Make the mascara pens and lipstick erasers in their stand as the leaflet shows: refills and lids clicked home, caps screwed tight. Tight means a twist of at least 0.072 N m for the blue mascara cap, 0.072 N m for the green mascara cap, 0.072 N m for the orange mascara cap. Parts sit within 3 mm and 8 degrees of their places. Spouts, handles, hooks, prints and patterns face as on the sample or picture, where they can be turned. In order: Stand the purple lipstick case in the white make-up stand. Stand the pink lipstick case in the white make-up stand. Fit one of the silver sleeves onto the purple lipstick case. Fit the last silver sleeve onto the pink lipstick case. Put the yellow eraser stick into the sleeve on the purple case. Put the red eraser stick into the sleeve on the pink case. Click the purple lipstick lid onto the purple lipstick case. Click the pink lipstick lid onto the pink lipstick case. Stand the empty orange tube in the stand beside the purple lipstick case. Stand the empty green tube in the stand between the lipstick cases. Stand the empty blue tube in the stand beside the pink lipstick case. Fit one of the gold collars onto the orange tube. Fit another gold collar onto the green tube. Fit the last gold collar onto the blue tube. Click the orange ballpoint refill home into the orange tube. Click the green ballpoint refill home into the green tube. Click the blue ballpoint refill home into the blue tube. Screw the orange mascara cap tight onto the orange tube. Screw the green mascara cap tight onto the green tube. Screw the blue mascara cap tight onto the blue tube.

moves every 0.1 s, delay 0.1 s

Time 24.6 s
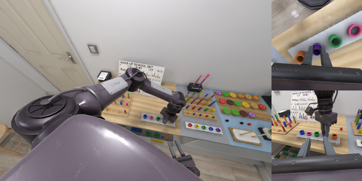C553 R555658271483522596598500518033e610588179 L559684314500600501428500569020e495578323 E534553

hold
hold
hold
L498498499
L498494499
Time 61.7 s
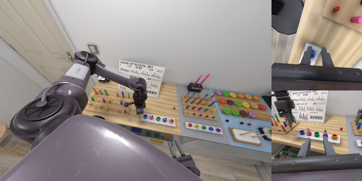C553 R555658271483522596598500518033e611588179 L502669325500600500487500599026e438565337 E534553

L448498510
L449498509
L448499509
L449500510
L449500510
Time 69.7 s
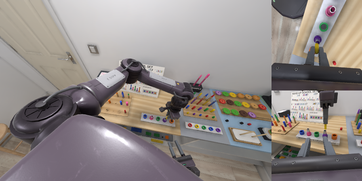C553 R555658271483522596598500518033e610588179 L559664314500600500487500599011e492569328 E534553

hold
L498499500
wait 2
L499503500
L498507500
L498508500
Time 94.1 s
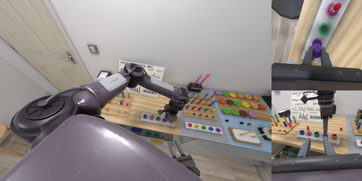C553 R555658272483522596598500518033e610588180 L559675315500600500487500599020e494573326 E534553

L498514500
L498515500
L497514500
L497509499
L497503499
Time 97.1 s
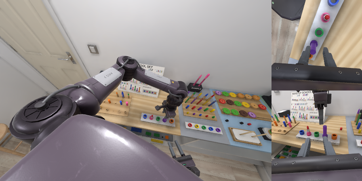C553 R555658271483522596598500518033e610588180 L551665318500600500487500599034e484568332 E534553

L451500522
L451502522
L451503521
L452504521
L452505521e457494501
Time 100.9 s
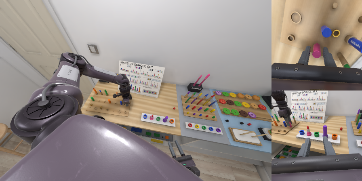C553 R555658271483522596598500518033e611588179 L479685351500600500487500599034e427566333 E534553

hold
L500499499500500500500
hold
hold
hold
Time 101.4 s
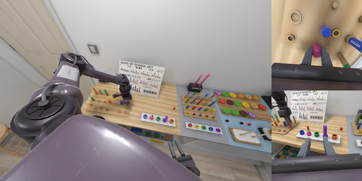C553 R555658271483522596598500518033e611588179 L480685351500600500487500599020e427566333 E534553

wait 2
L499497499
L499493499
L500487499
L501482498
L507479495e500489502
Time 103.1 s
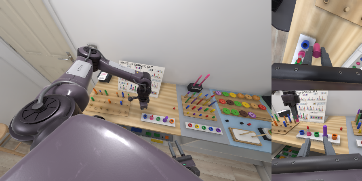C553 R555658271483522596598500518033e610588179 L514664331500600500487500599020e448562339 E534553

L534493477e538500499
L527498481
L520503487500500500500
L512506492
L504506496
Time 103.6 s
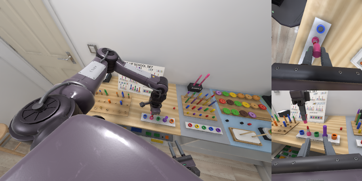C553 R555658271483522596598500518033e610588179 L531661320500600500487500599020e466563339 E534553

hold
hold
L499500500
hold
hold
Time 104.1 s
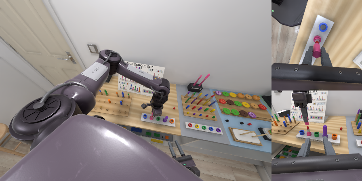C553 R555658271483522596598500518033e610588179 L533663319500600500487500599020e468565338 E534553

L499501500
L499504501
L499509501
L499512500
L499513499
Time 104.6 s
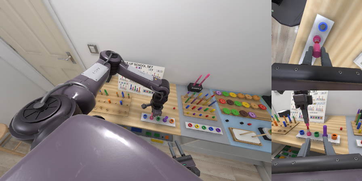C553 R555658271483522596598500518033e610588179 L533665319500600500487500599020e468566338 E534553

L499511499
L498509500
L498507500
L499503499
hold
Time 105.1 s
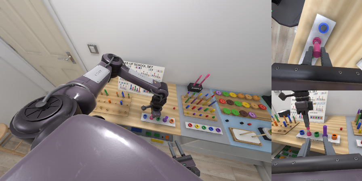C553 R555658271483522596598500518033e610588179 L533671319500600500487500599020e469569337 E534553

hold
hold
hold
hold
L498499500
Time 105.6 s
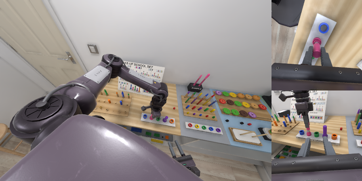C553 R555658271483522596598500518033e610588179 L533672319500600500487500599020e469569337 E534553

L498499500
hold
hold
L499504500
L499509500
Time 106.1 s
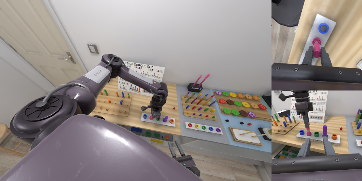C553 R555658271483522596598500518033e610588179 L533672319500600500487500599020e469569337 E534553

L498510499
L498508499
L499507500
L499510500
L499513500
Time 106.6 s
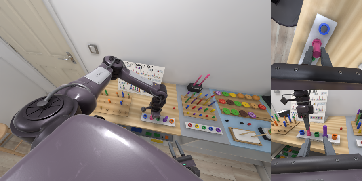C553 R555658272483522596598500518033e611588180 L533675320500600500487500599020e470571337 E534553

L499514500
hold
hold
L497508500
L496502500
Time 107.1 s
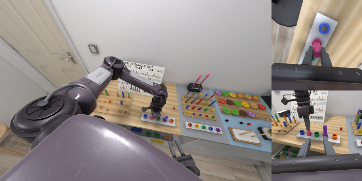C553 R556658272483522596598500518033e611588181 L534675321500600501487499599020e471572337 E534553

L496497500e500495501
L497493499
L498493499
hold
hold
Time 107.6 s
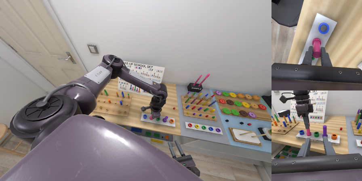C553 R555658271483522596598500518033e610588179 L533674319500600500487500599020e469570336 E534553

hold
L498502499
L498504499
L498505499
L498504500500500501514
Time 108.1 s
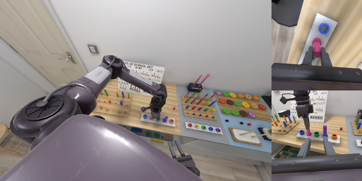C553 R555658271483522596598500518033e610588179 L533675319500600500487500599020e469570336 E534553

L498502500
hold
hold
hold
L499500500
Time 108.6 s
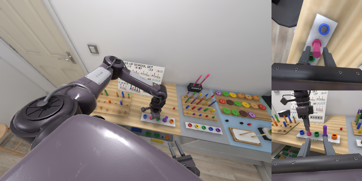C553 R555658271483522596598500518033e610588179 L532676319500600500487500599034e470571336 E534553

L499499499
L499495499
L499489500
L499482500
L497477500
L491479504
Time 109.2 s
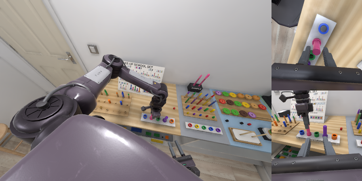C553 R555658271483522596598500518033e610588179 L532672319500600500487500599034e469569337 E534553

L482484508
L470489513
L460491518e459488505
L453494522e454489502
L452495523e452488499
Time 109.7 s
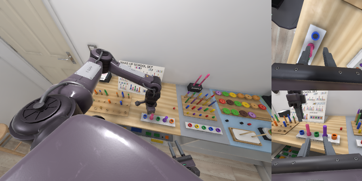C553 R555658271483522596598500518033e610588179 L520663325500600500487500599034e455563339 E534553

L452496522
L452496522500500500500
L452497522
L452498523
L452498523500500500500
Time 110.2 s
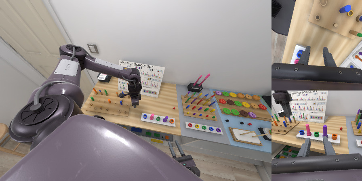C553 R555658271483522596598500518033e611587179 L494661338500600500487500599034e429558335 E534553

L452498522e465491482
L452498522
L453499523
L453499522
L453498522
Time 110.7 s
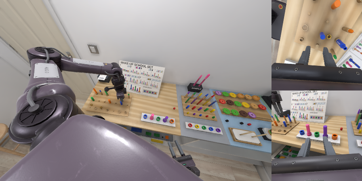C553 R555658271483522596598500518033e611588179 L468661350500600500487500599034e409555324 E534553

L452498522
L453499522
L453500522
L453499523501500500500
L453499523
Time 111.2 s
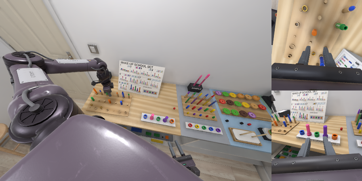C553 R556658271483522596598500518033e611588179 L445660361500600500487500599034e400554315 E534553

L453500522
L453501521
L453501522
L457502520
L461503518
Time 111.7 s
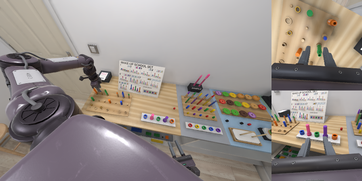C553 R556658271483522596598500518033e611588179 L416661375500600500487500599034e398554313 E534553

L468504514
L477505511
L486506506e510500509
L493505502e507500507
L498502500
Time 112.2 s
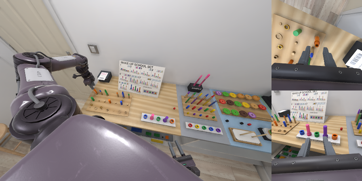C553 R556658271483522596598500518033e611588179 L400664382500600500487500599034e403556318 E534553

hold
hold
hold
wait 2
L502499498
hold
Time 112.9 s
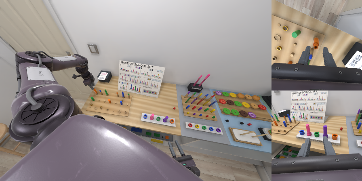C553 R556658271483522596598500518033e611588179 L399665383500600500487500599034e404556319 E534553

hold
hold
L500503498
L500508498
L500515498
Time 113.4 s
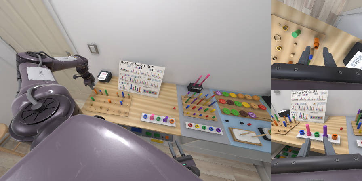C553 R556658271483522596598500518033e611588179 L400666383500600500487500599034e404556319 E534553

L500520498
L500520498
L500518498
L500513498
L501507498
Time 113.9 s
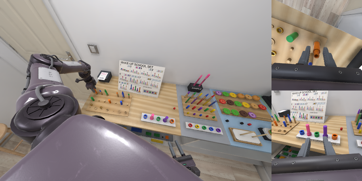C553 R556658271483522596598500518033e611588179 L399677382500600500487500599034e408560322 E534553

L500502498
hold
hold
L501499499500500500466
hold
L500498499
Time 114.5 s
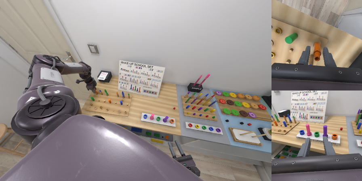C553 R556658271483522596598500518033e611588179 L399678382500600500487500599034e409562323 E534553

hold
hold
hold
hold
hold
L501495499
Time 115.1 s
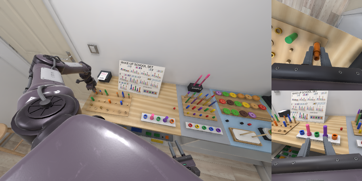C553 R556658271483522596598500518033e611588179 L399678382500600500487500599018e409562323 E534553

L501491499
L500484498
L501479497
L507479492
L514482485
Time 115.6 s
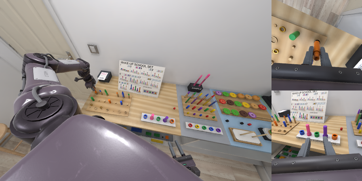C553 R556658271483522596598500518033e611588179 L400671382500600500487500599018e406558320 E534553

L524483476
L533484469
L540485467
L543486467
L544487467
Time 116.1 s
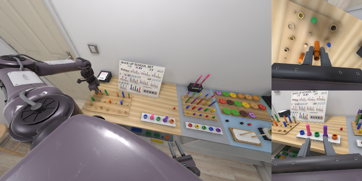C553 R556658271483522596598500518033e611588179 L417663368499600500487499599018e396554310 E534553

L545488468
L546489470
L547489471
L547490471499501500500
L548490472
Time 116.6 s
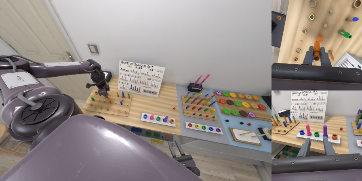C553 R556658272483522596598500518033e611588179 L442657352500600500487500599018e393553307 E534553

L548490473
L548489474e519500524
L548490475e524498528
L549491477
L549491477
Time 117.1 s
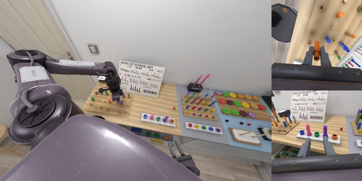C553 R555658272483522596598500518033e611588180 L468652339500600500487500599018e402553318 E534553

L550491477
L550492478500501500500
L551492479e550499527
L550493480e554496523
L551493481e558492519
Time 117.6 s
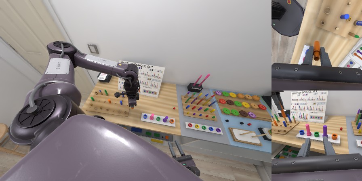C553 R555658271483522596598500517033e611588179 L496648327500600500488500599018e425554334 E534553

L552493482e560492514
L551494483e559493507
L551496483e560488502
L552497485e559491497
L553498487e555498493
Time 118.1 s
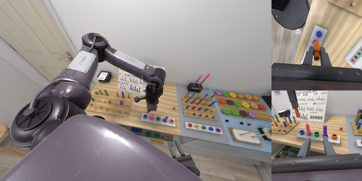C553 R555658271483522596598500518033e610588179 L525645319500600500488500599018e457549340 E534553

L553500487e556497487
L552503488e553495484
L552505491e550501480
L551512493e547510478
L548518494500501500500e546516474
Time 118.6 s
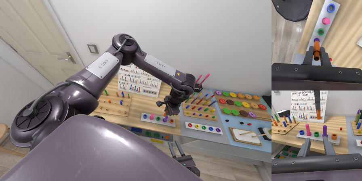C553 R555658271483522596598500518033e610588179 L552646313500600500488500599018e487547333 E534553

L539526497e540518473
L530532499e530526475
L517531501e517527482
L507528501
L501520501
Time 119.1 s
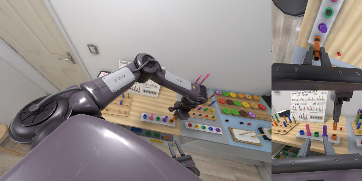C553 R555658272483522596598500518033e609588180 L572662312499600500489500599018e505559320 E534553

L498512500
L498505500
hold
hold
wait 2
L497499500
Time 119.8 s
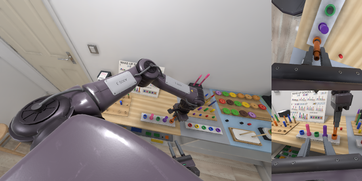C553 R555658271483522596598500518033e610588180 L572667312500600500489500599018e507563318 E534553

L496499501
hold
hold
hold
L499504499
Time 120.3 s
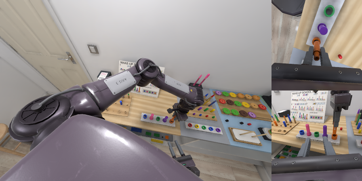C553 R555658271483522596598500518033e610588179 L572667313500600500489500599018e506563318 E534553

L499507499
L499508499
L499508500
L498511499
L498512499
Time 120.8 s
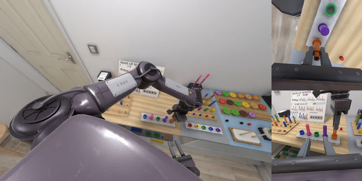C553 R555658271483522596598500518033e610588180 L572671312499600500489500599018e507565317 E534553

L499511500
L499508500
hold
hold
L498501500
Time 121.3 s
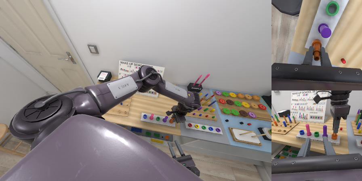C553 R555658272483522596598500518033e610588180 L572676313500600500489500599018e508569315 E534553

hold
L498501500500501500515
hold
hold
hold
hold
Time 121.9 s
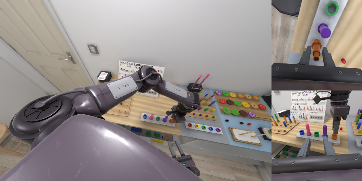C553 R555658272483522596598500518033e610588180 L572676313499600500490500599030e508569315 E534553

hold
L498497499
L498492499
L498485500
L499475501
